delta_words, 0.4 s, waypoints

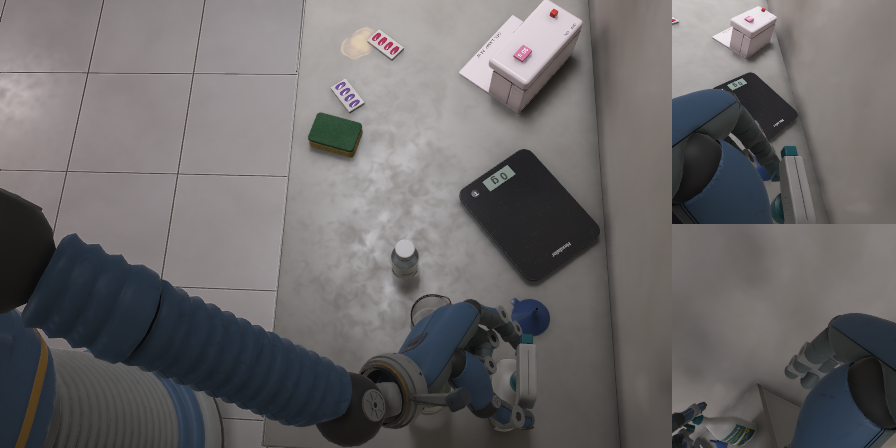R -190 901 -231, 35 34 87, 83 33 -46, 154, tips 26 -17 196, 37 167 199, 7 168 200, -22 168 194. L 166 1031 152, 70 66 -27, -8 -31 -95, 60, tips 27 -17 198, 26 -134 200, 11 -70 110, -19 -65 97. Camera 2162, -8 93 35, 100 9 0

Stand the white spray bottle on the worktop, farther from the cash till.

R away 1 tipaway 0 L left 5 up 12 away 5 tipaway 4 cw 17 tipright 1 open 4t500504500i501497500m500500509r500501508
